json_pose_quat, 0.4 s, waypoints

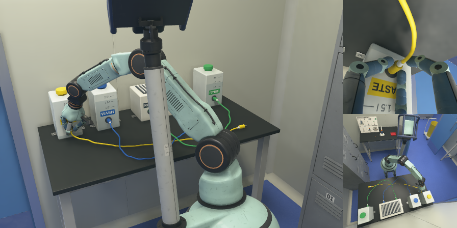R 560 383 849, 39 19 -90, -11 98 16, 23, tips 0 -21 146, 18 11 146, -13 11 146. Base. Camera -784 524 1521, 82 -39 -43, -43 -90 -1
{"arm": {"position": [0.560, 0.383, 0.849], "rotation": [0.204, -0.040, 0.974, 0.090], "gripper": 0.023, "thumb": [0.000, -0.021, 0.146], "index": [0.018, 0.011, 0.146], "middle": [-0.013, 0.011, 0.146]}, "base": [0.000, 0.000, 0.000]}

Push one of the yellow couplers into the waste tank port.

{"arm": {"position": [0.555, 0.382, 0.855], "rotation": [0.203, -0.039, 0.974, 0.090], "gripper": 0.036, "thumb": [0.000, -0.023, 0.146], "index": [0.020, 0.012, 0.147], "middle": [-0.028, 0.013, 0.148]}}
